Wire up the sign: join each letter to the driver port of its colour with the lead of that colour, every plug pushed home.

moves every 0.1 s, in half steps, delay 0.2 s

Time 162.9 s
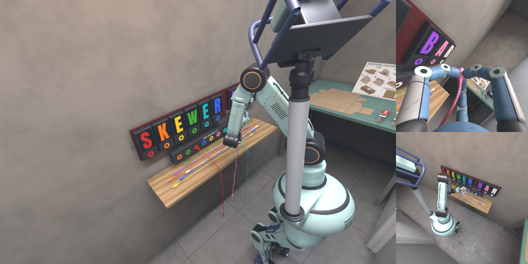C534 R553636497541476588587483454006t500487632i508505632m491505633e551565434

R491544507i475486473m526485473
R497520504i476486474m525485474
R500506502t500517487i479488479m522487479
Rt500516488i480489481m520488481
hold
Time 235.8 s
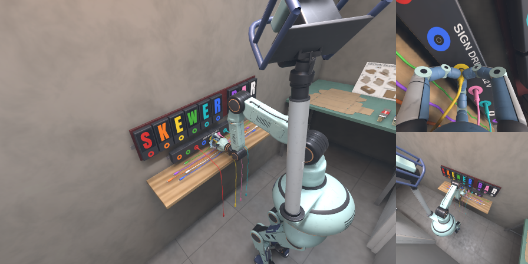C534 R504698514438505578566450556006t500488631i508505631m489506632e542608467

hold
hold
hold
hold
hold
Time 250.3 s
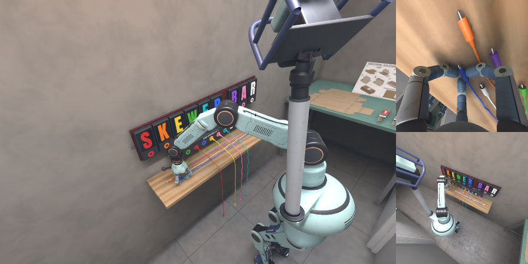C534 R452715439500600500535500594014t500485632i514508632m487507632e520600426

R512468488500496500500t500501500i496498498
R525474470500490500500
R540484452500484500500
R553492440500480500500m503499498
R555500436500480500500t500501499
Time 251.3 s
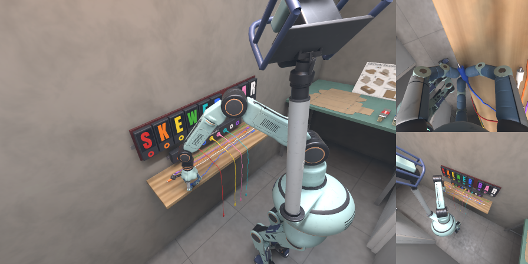C534 R468711421500600500516500599013t500487631i514507633m487506632e527584418

R502510502
hold
hold
hold
Ri497499499m502500499
Rt500501500i499500500m501500500
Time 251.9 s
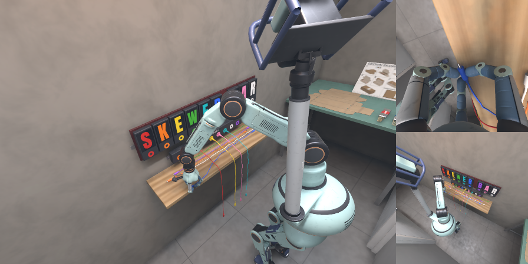C534 R469715422500600500515500599013t500487631i514507633m487506632e526586419

Rt500498500i502501500m498501500
Rt500495500i504502500m496502500
Rt500488501i509505500m490506500
Ri507505500m492506501
Ri504503500
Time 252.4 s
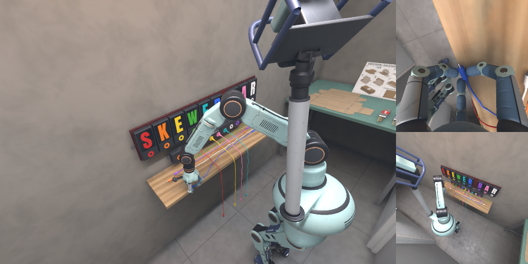C534 R469715422500600500515500599019t500483631i517509633m485507632e526586419

Rm498502500
hold
hold
R500496500
R500490500
R500482500502496500500
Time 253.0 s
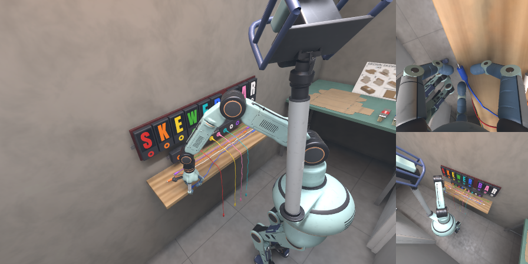C534 R469715422500600500515500599035t500474632i523512633m478512633e526586419

R500476500502492502500
R502476500503484507500
R504486501507476509500
R506494501508470512500
R504498501508466513500
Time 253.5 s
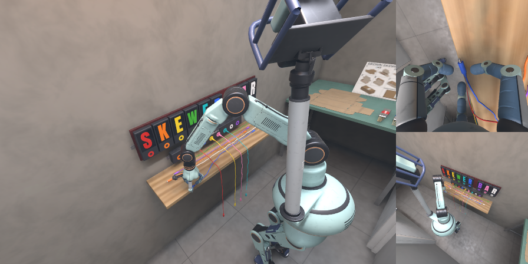C534 R469710422497600501509499600035t500474633i523512633m478512633e528582418

R504498501508464513500
R506498501508464513500
R506498501506464513500
R506498503506464513500
R506500503506466513500
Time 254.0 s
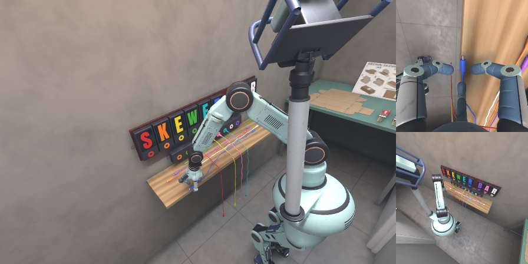C534 R470709422483598506475490596035t500474632i523512633m478512633e532577418

R506500503506466513500
R506498503506466513500
R506498503506464515500
R506500503504464515500
R505500505504466515500
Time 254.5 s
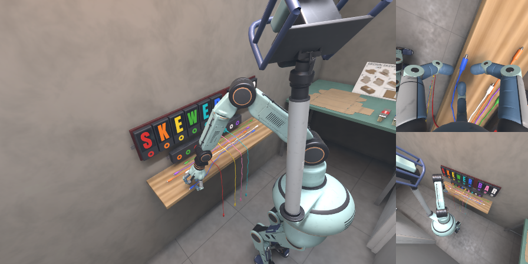C534 R471708423469595503446479582035t500474632i523512633m478512633e535574419

R505500505504466515500
R506500503504466515500
R506500503501466516500
R506498503501466518500
R508500503501468518500
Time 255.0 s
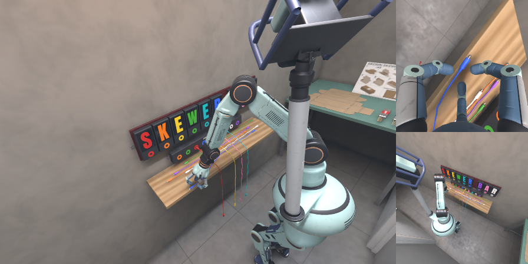C534 R472708424456589494426467559035t500474633i523512633m478512633e537573424

R505500505501468518500
R505500505501468518500
R505500505501468520500
R505500505498468522500
R505500505498470524500
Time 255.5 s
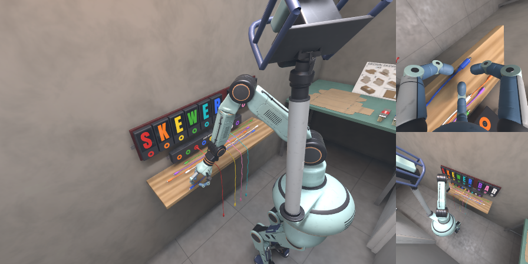C534 R473708424446582481419454537035t500474632i523512633m478512633e538575431

R505500505498472524500
R505502505500470524500
R505500505500470524500
R505500505498472526500
R505500505496474526500
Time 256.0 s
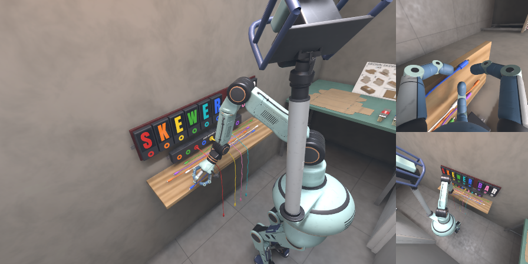C534 R475707425437567461425435511035t500474632i523512633m478512633e538581440

R503500507498476526500
R503502505498480522500
R502502502497484516500
R502500500498492510500
hold
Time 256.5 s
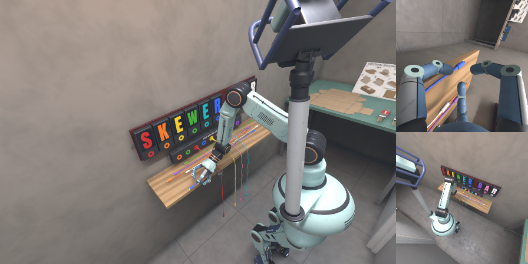C534 R476707426434551446440420497035t500474632i523512633m478512633e537590450

R500500500
hold
hold
R496504497500504500500
R491508492498508502500
R486514486495516505500
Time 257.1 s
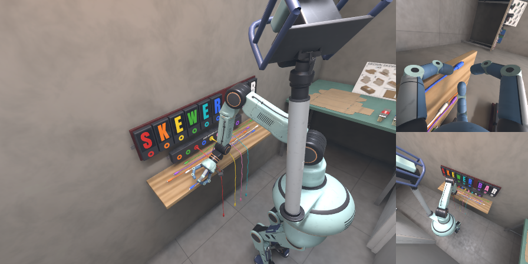C534 R476707426433549444443418496035t500474633i523512633m478512633e537591451

R485518483497522506500
R485520483497522506500
R483518483497518506500
R484520487497512504500
R486518489500506502500
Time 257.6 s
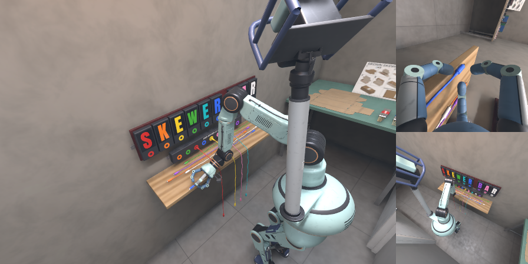C534 R473710423425546452445416506035t500474632i523512633m478512633e533596448

R489514494
R492508497
hold
hold
Rt500506500i495498500m504498500
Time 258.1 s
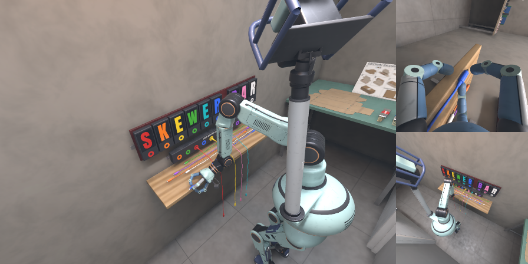C534 R468715420420543457448415511035t500474632i523512633m478513632e529601446

R500500498
Rt500505500i495498500m504498500
Rt500503500i495497500m504497500
R498500500t500502500i495497500m504497500
Rt500503500i495497500m504497500
R500500500t500503500i495497499m504497500
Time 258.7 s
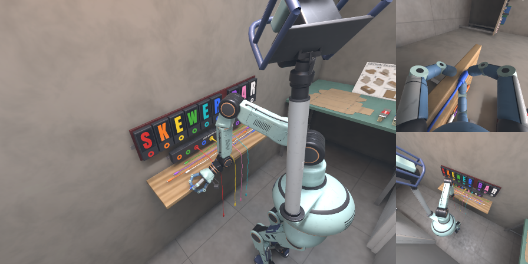C534 R468715420420543457448415511024t500481633i517510633m482511633e529601446

Rt500504500i495497499m504497500
Rt500504500i500500499m504497500
Rt500504500m500499500
Rt500504500m499500499
Rt500505500
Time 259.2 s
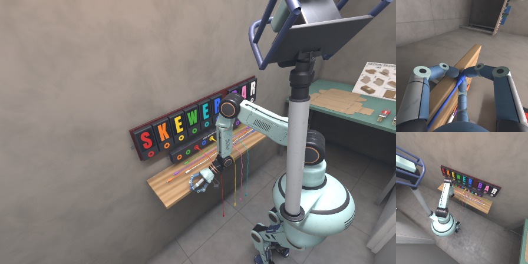C534 R468714420420543457448415511013t500486633i512507633m487508633e529601446

Rt500500499m501498499
Rt500500498i496498498m505496497
Rt500502498i494496497m507495496
Rt500502498i495497497m505496497
R500500500
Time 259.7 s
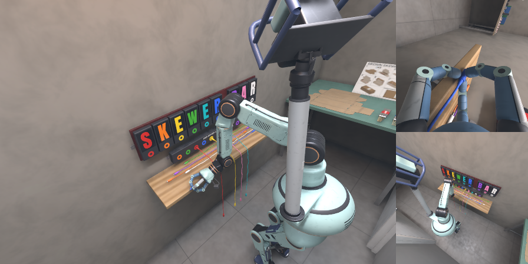C534 R468715420420543457448415511012t500489632i513508632m487508632e529601446

Rt500503498i494497496m505497497
hold
Rt500501500i496498498m503499499
hold
R500496500
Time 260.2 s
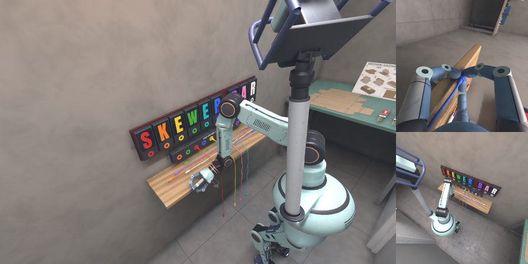C534 R468714420420543457448415511010t500489632i513507632m488507632e529601446

R500492500t500502498i496498497m504498498
R500486498i497499498m503498498
R500482498t500502499
hold
hold
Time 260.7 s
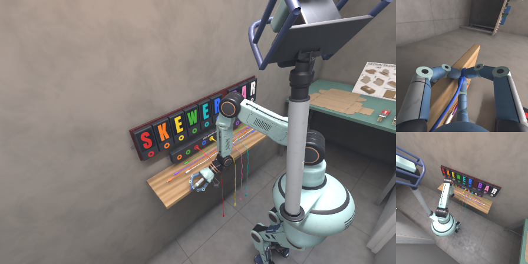C534 R468713420420543457448415511009t500489632i511506631m488508632e529599446

R500500500
hold
R502498500t500503498i497498498m505497497
R500490500t500508495i491494494m511493492
R498478502498502500500t500513490i484491487m517490485
R497452506494504499500t500513490i483490486m518489484
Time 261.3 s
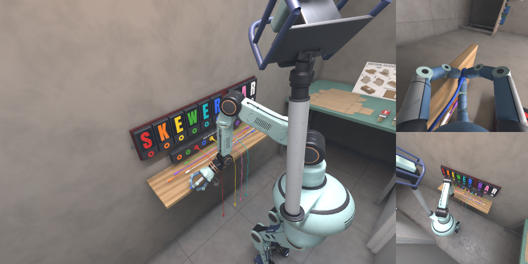C534 R469711420420543457448415511009t500489632i511506631m488507632e530597445

R494428511492506499500
R491408517490506500500
R489402516489506502500i483491485
R487396518489508502500
R487396518489508502500
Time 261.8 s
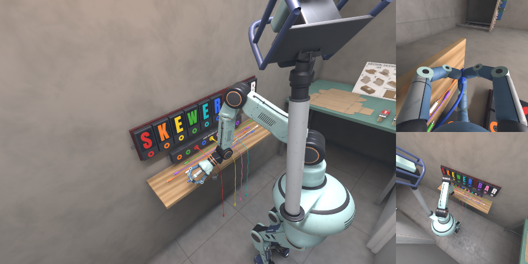C534 R467699422419542458448416516007t500490631i510505631m489507632e536585443

R487396518489508504500
R487398518489508504500
R487396516491508507500
R488398512494508509500
R487396508496508512500
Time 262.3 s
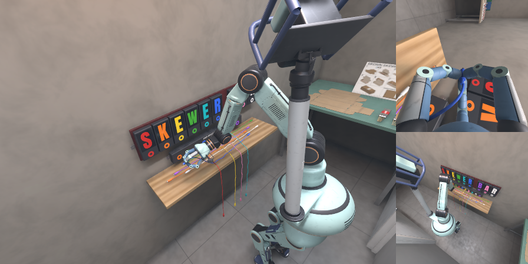C534 R464670427415536461452417529007t500490631i510505631m489507632e551566436

R487398504497508516500
R485396504497508518500
R486400502497506518500
R485396504497506518500
R485396504497506518500
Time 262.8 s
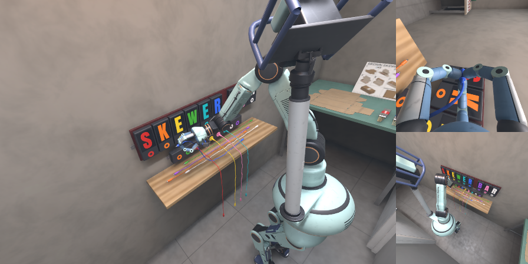C534 R460641429409525466463414536007t500490631i510505631m489507632e565554428

R486396502497506518500
R486398502497506520500
R486396502495504519500
R485398504495504519500
R485396504494504521500
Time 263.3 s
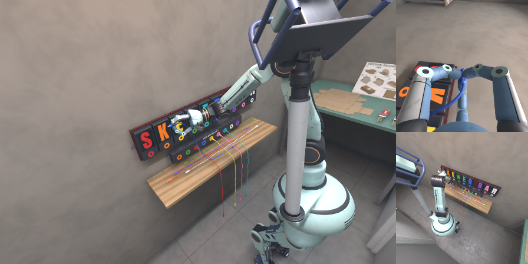C534 R456609430404507471482410540007t500490631i510505631m489507632e576548421

R486400502495502519500t500513490i482491483m519488482
R484396501495502519500t500512491i483492485m518488484
R485398504493502519500
R487402504493502519500
R488412502493500519500t500513490i482491483m519488482
